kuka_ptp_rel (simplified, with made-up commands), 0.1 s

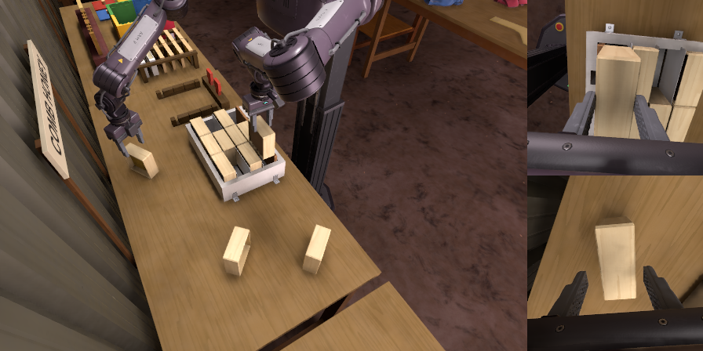R joints 72 -1 -131 21 -55 28 11, 621 -166 136, 0 0 -100, -90 -44 0, 65. L joints 82 25 -116 129 -71 -25 96, 247 83 229, 0 1 -100, 99 -11 0, 45. Torso joints 930. Base. Camera 683 703 908, -37 -51 -78, -82 58 1

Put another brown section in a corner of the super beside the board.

L: PTP_REL {A1 -1.05, A2 -0.12, A3 -0.78, A4 -1.25, A5 1.06, A6 -1.04, A7 -1.26}
L: GRIP(35.5)
